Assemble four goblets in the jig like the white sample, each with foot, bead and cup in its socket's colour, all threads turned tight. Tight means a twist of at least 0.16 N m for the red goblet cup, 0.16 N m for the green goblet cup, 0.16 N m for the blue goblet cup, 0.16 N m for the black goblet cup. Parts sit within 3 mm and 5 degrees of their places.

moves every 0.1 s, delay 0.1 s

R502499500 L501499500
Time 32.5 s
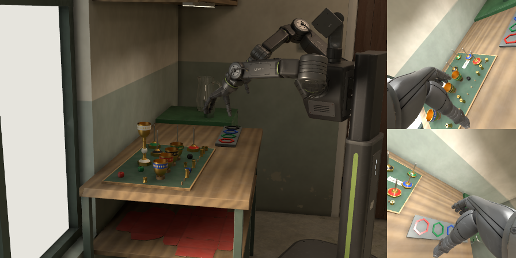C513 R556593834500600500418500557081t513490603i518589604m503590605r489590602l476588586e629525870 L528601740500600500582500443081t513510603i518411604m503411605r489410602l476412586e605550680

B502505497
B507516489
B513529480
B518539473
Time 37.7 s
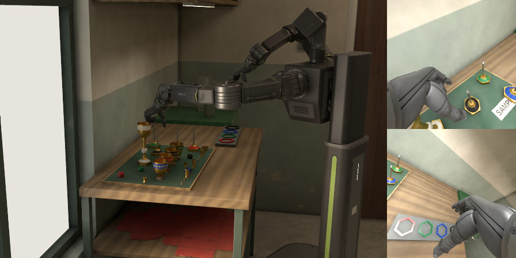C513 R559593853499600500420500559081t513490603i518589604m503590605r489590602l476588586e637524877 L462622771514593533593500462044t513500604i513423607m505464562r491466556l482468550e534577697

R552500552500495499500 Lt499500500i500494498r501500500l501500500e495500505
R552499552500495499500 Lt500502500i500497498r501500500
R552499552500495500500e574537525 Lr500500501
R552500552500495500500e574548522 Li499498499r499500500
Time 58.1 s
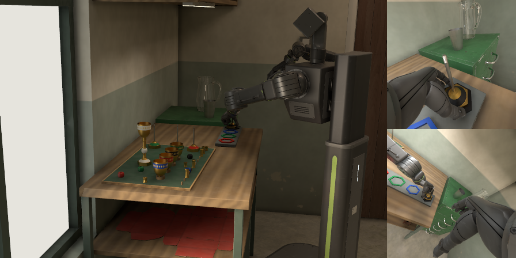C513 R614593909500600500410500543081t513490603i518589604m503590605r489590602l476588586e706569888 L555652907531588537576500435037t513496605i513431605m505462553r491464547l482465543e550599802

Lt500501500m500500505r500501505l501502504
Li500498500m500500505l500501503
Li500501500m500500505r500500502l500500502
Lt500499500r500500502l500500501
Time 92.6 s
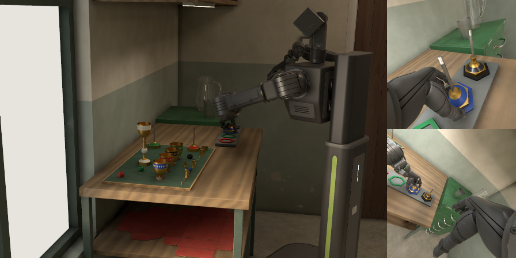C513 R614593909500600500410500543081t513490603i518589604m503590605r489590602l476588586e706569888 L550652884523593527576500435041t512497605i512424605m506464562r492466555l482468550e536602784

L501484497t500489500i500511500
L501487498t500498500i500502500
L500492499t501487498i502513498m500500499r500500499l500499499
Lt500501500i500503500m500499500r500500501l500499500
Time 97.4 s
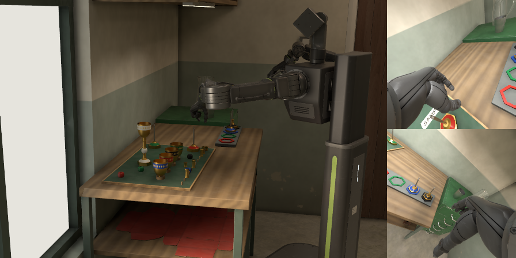C513 R614593909500600500410500543081t513490603i518589604m503590605r489590602l476588586e706569888 L511624811519595524577500437014t512479604i513443605m505463562r492466556l482467550e525580712

L467490435
L468492435498499501500
L468493435
L468494435
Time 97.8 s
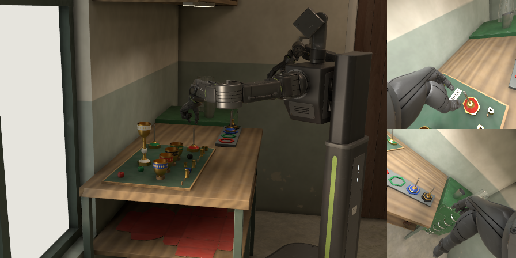C513 R614593909500600500410500543081t513490603i518589604m503590605r489590602l476588586e706569888 L501621791518595523578500437014t512479604i513443605m505463562r492466556l482467550e535576696

L467495435499500501500
L467495435499500501500
L467495435498500501500
L468495436498499501500
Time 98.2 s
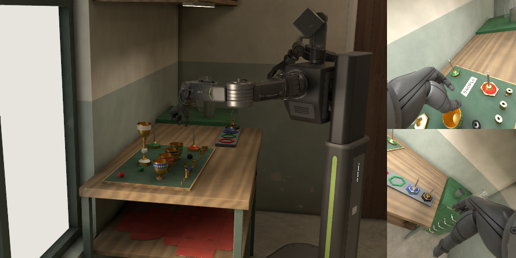C513 R614593909500600500410500543081t513490603i518589604m503590605r489590602l476588586e706569888 L490620771518596522578500437014t512479604i513443605m505463562r492466556l482467550e544573687

L468496436
L469498438
L472502443499500501500
L475509450
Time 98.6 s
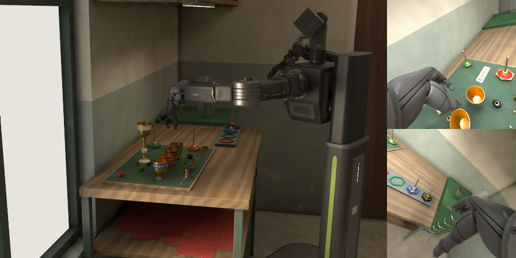C513 R614593909500600500410500543081t513490603i518589604m503590605r489590602l476588586e706569888 L479619751517596521578500438014t512479604i513443605m505463562r492466556l482467550e549572683

L479522458
L482534467
L485546480
L486552492
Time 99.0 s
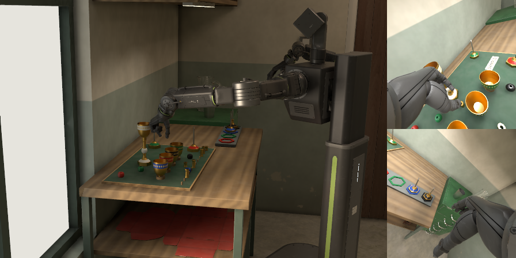C513 R614593909500600500410500543081t513490603i518589604m503590605r489590602l476588586e706569888 L472626738517596521578500437014t512479604i513443605m505463562r492466556l482467550e549572683

L486552499499499501500
L486546503
L488536503
L490526502
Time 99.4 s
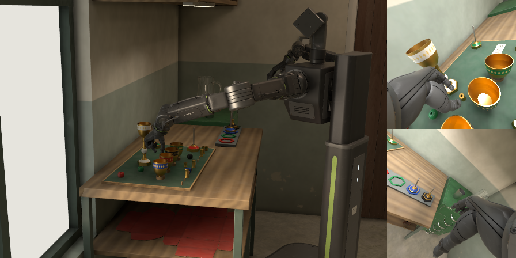C513 R613593909500600500410500543081t513490603i518589604m503590605r489590602l476588586e706569888 L467642737517596521578500438014t512479604i513443605m505463562r492466556l482467550e543575687

L494516500
hold
hold
hold
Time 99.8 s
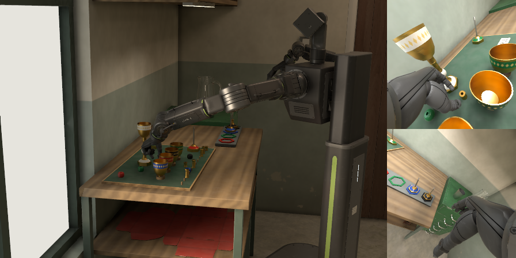C513 R614593909500600500410500543081t513490603i518589604m503590605r489590602l476588586e706569888 L465648737517596521578500438014t512479604i513443605m505463562r492466556l482467550e540577691

hold
hold
hold
L501499501
hold
L502499501
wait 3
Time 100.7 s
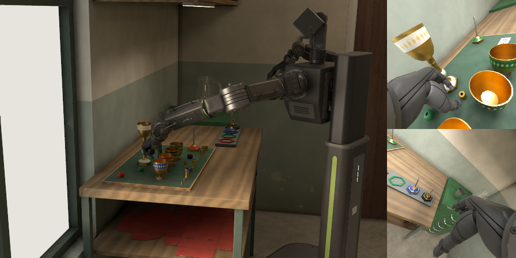C513 R614593909500600500410500543081t513490603i518589604m503590605r489590602l476588586e706569888 L465648738516597520578500438014t512479604i513443605m505463562r492466556l482467550e540577691

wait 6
L503505504
L505510508
L505515509
L504515507t500498500i500502500
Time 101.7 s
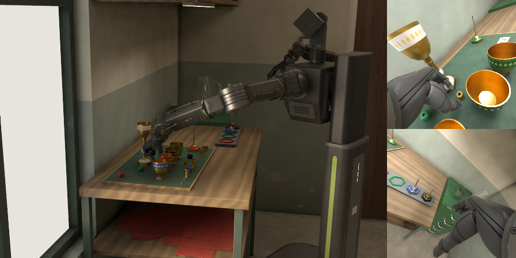C513 R614593909500600500410500543081t513490603i518589604m503590605r489590602l476588586e706569888 L466649739516597520578500438014t512479604i513443605m505463562r492466556l482467550e540578691

L503513504t500496499i500503499
L502509502t500498500i500501500
Lt500497500i500502500
Lt501493499i501506499m500500498r500500498l500500498
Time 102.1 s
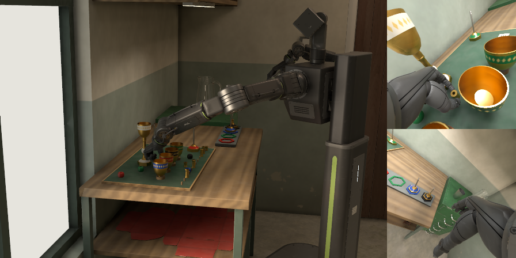C513 R614593909500600500410500543081t513490603i518589604m503590605r489590602l476588586e706569888 L467654740516597520578500438010t513476604i513445605m505463562r492466556l482467550e539579692

Lt500501500i500500501m500501500r500500499l500501500
Lt500500501i500500501m500500501r500500501l500500501
Lt500499500i500501500m500500501r500500501l500500501
Lt501492498i501508497m500500499r500500499l500499499
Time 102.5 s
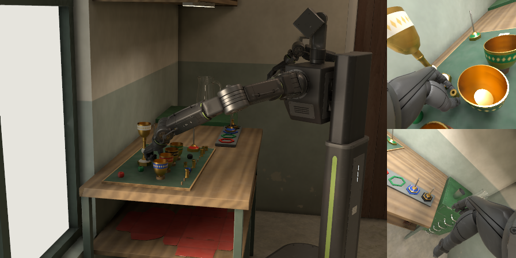C513 R614593909500600500410500543081t513490603i518589604m503590605r489590602l476588586e706569888 L467654740516597520578500438008t513475604i513446606m506464562r492466555l482468550e538579692

Lt500498500i500503500m499500500r499500500l501500500
Li499500500r500500501
Lt500495499i500504499r500500499l501500500
Lt501490497i502509497m500500497r500500497l500500498
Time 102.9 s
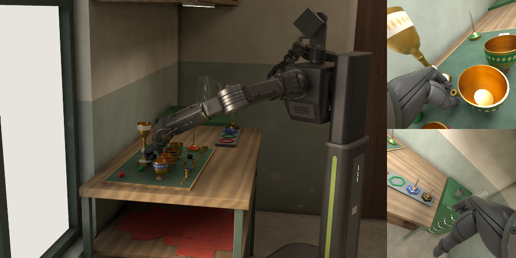C513 R614593909500600500410500543081t513490603i518589604m503590605r489590602l476588586e706569888 L467654740516597520578500438005t513473605i513448605m505464562r491466555l482467550e538579692

Lt501489496i502510496
Lt501489496i502511496r500500497l500500498
Li501510497m501500497l501500498
Lr500500498
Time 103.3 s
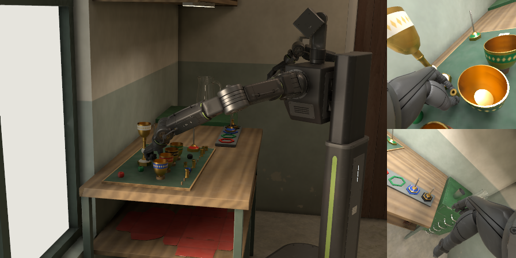C513 R614593909500600500410500543081t513490603i518589604m503590605r489590602l476588586e706569888 L467654740516597520578500438002t512471604i514449605m505463559r492466552l482467548e538579692

Lm500500497r500500498l501500498
hold
Lt502490497i502511496m500500498r500500498l500500498
hold
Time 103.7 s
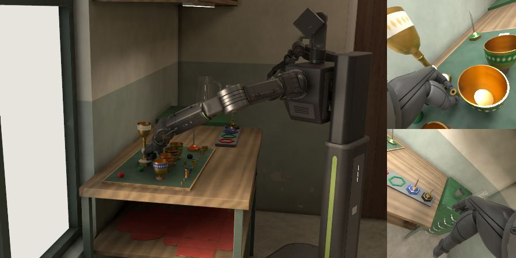C513 R614593909500600500410500543081t513490603i518589604m503590605r489590602l476588586e706569888 L467654740516597520578500438002t512471604i513449605m505463556r492467550l483467545e538579692

L502495499m500500498r500499498
L502486499
L504472496
L507458493i501510497m500499499r500499499l500499499
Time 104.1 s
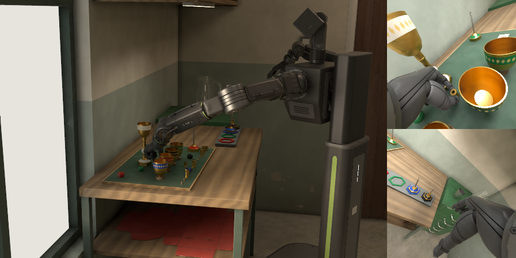C513 R613593909500600500410500543081t513490603i518589604m503590605r489590602l476588586e706569888 L467652740516597520579500438002t513471604i514449605m505463554r492466548l482467544e539578692

L511446490
L514437490
Re500499500 L516434496500501500500e523490481
L516435506
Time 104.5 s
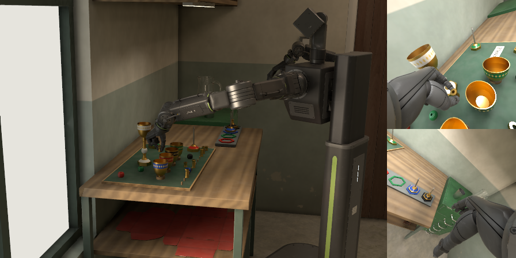C513 R614593909500600500410500543081t513490603i518589604m503590605r489590602l476588586e706569888 L470635738516597520579500438003t513471604i513449605m505462553r492465547l482466543e545574686

L518446520500502500500r499499499l500499499
L520461533500503500500
L525477545500505499500
L529489554500506499500
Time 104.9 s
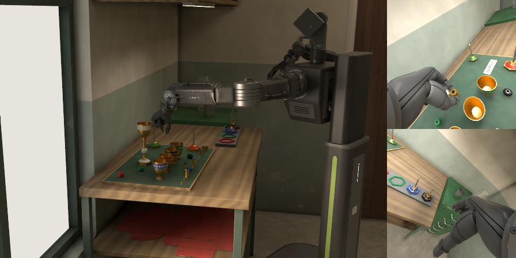C513 R614593909500600500410500543081t513490603i518589604m503590605r489590602l476588586e706569888 L475620742516597520578500437003t513471604i513449605m505462553r491464547l482465543e549572682

L533496561500507499500
L534500565501508500500
L535501565501508500500
L535501566501508500500
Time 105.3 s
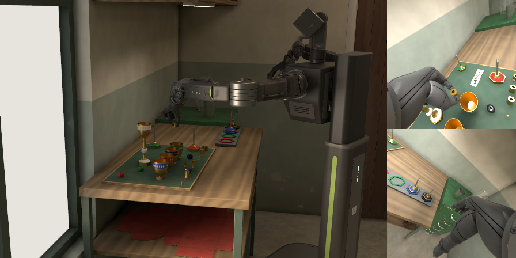C513 R614593909500600500410500543081t513490603i518589604m503590605r489590602l476588586e706569888 L485618763518597518572500431003t513471604i513449605m505462553r491464547l482465542e546572684

L535501566501508500500
L535501566501508500500
L536501566501508500500e470507532
L536501566500507500500e469505536
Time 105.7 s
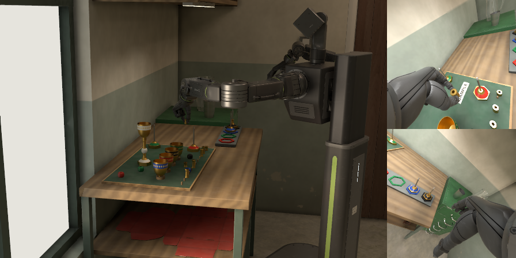C513 R614593909500600500410500543081t513490603i518589604m503590605r489590602l476588586e706569888 L496619784519597517566500425003t513471604i513449605m505462553r491464547l482465542e539574691

L535500565500507500500
L535500565500507500500
L535501565501508500500
L535501565501508500500
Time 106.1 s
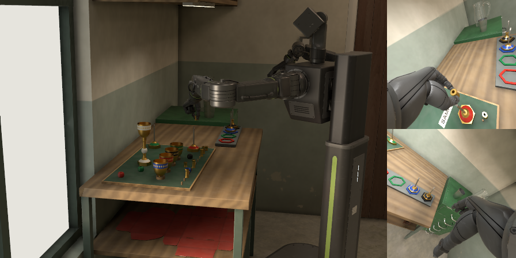C513 R614593909500600500410500543081t513490603i518589604m503590605r489590602l476588586e706569888 L507619805521597515560499420003t513471604i513449605m505462553r491464547l482465542e530576704

L535501565501508500500
L535501565501508500500e479505562
L535501565501507500500
L535501565501507500500
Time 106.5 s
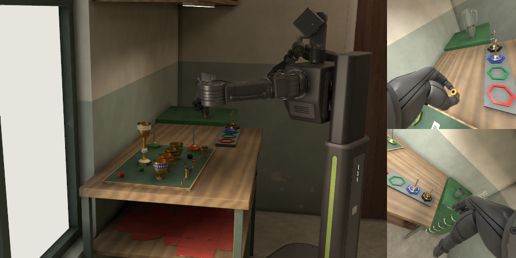C513 R614593909500600500410500543081t513490603i518589604m503590605r489590602l476588586e706569888 L518620825522597513552499415003t513471604i513449605m505462553r491464547l482465542e522579721

L535500565501507501500
L535501565501508501500
L535501565500508501500
L535501565501508500500e507503571
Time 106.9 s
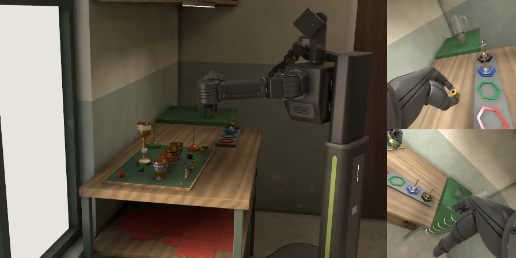C513 R614593909500600500410500543081t513490603i518589604m503590605r489590602l476588586e706569888 L529620846523597511545500411003t513471604i513449605m505462553r491464547l482465542e518580743

L535501565501507500500e511500568
L534501564501507500500
L532501559501506500500
L528500553501505501500
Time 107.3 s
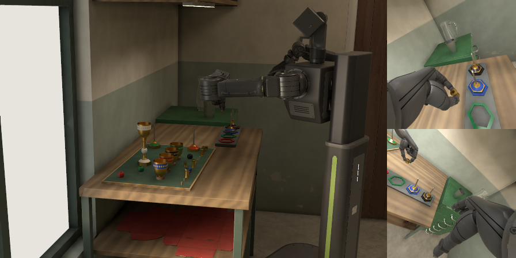C513 R614593909500600500410500543081t513490603i518589604m503590605r489590602l476588586e706569888 L540621867524597509538499407003t513471604i513449605m505462553r491464547l482465542e521581765

L523500544
L518500534
L512500522
L506499511501500500500
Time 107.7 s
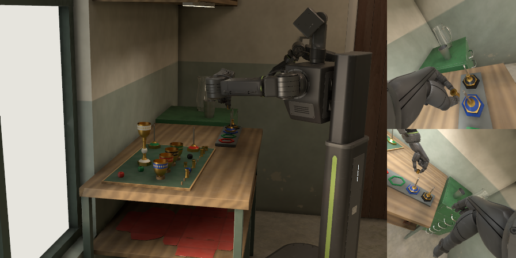C513 R614593909500600500410500543081t513490603i518589604m503590605r489590602l476588586e706569888 L548621881524597508534499406003t513471604i513449605m505462553r491464547l482465542e528581780

L502499504t503490497i502511496
hold
hold
hold
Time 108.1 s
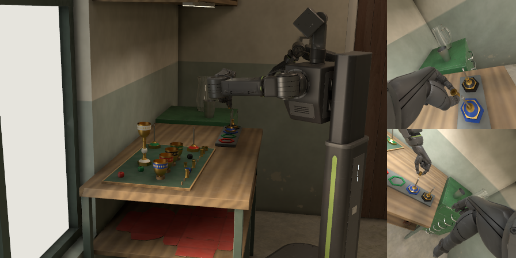C513 R614593909500600500410500543081t513490603i518589604m503590605r489590602l476588586e706569888 L549621884524597509534500406003t514471604i514450605m505462553r491464547l482465542e529582784

hold
hold
L500500497
L499500497
hold
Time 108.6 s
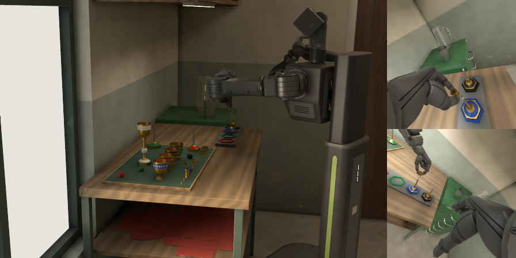C513 R614593909500600500410500543081t513490603i518589604m503590605r489590602l476588586e706569888 L549621884524597509534500406003t514471604i514450605m505462553r491464547l482465542e529582783

hold
hold
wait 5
Lt500490497
L502500499
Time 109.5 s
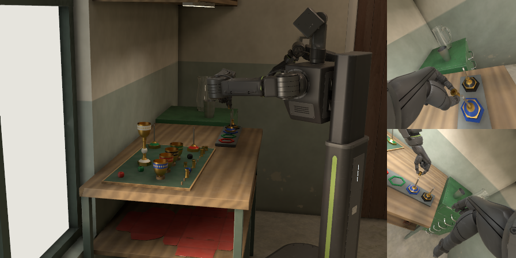C513 R614593909500600500410500543081t513490603i518589604m503590605r489590602l476588586e706569888 L549621883524597509534500406003t514471604i514450605m505462553r491464547l482465542e529582783

L506502500
L508504501
L507505501
L505505501
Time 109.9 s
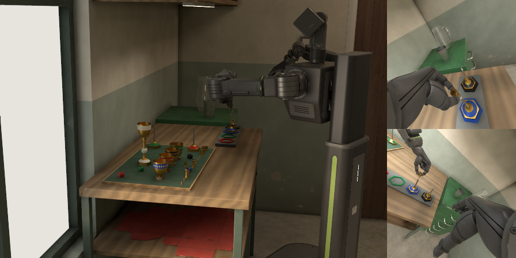C513 R614593909500600500410500543081t513490603i518589604m503590605r489590602l476588586e706569888 L550622884524597509534500406003t513471604i514450605m505462553r491464547l482465542e529582784

L502505500
L501504499
L500505499
L500504499
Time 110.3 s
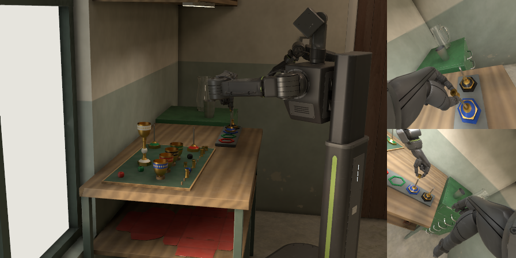C513 R614593909500600500410500543081t513490603i518589604m503590605r489590602l476588586e706569888 L551624884524597509534500406003t513471604i514450605m505462553r491464547l482465542e530583784

hold
hold
Lt503490497
hold
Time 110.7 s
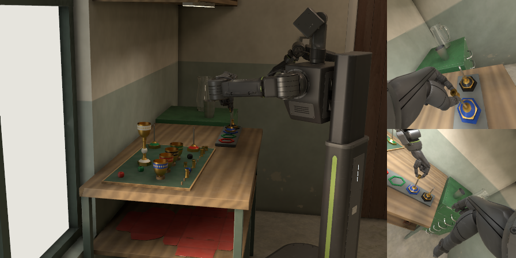C513 R614593909500600500410500543081t513490603i518589604m503590605r489590602l476588586e706569888 L551625884524597509534500406003t513471604i514450605m505462553r491464547l482465542e530584784

hold
hold
hold
L500507498
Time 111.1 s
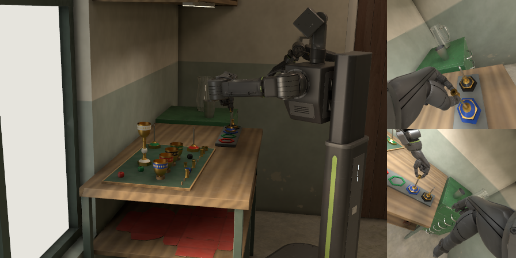C513 R614593909500600500410500543081t513490603i518589604m503590605r489590602l476588586e706569888 L551625884524597509534500406003t514472604i514450605m505462553r491464547l482465542e530584784

L500516498e502507502
L500528498e503512502
L500536498e504516501
L501540498
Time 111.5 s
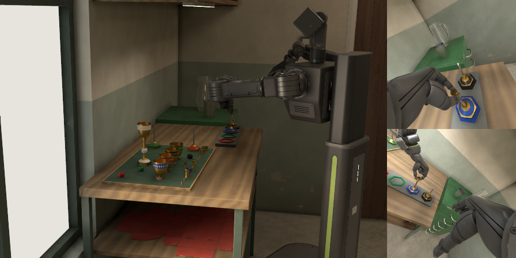C513 R614593909500600500410500543081t513490603i518589604m503590605r489590602l476588586e706569888 L551631884524597509534500406003t514472604i514450605m505462553r491464547l482465542e530585784

L501538498
L500531499
L500522499t500492498i500508498
L500513499t500497499i500503499
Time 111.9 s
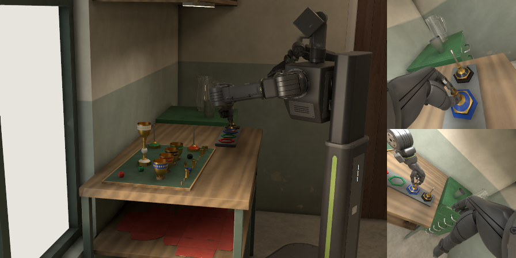C513 R614593909500600500410500543081t513490603i518589604m503590605r489590602l476588586e706569888 L551642884524597509534500406003t514472604i514450605m505462553r491464547l482465542e532591784

L501507499t500501500i500499500
Lt500501500
Lt500502500i500498500
Lt500502500i500498500
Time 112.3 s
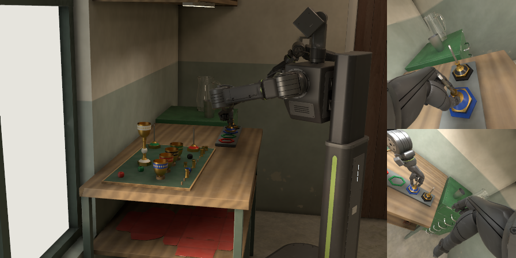C513 R614593909500600500410500543081t513490603i518589604m503590605r489590602l476588586e706569888 L551645884524597509534500406006t514473604i513448605m505462553r491464547l482465542e533593785

L500499498t500504500i500496500
Lm500501502r500500501l500501502
Lt500503500i500497500m500501506r500501505l500501503
L498495498t499502500m500501506r500501504l501502505
L495486497i499499500m500500505r500500504l500500503
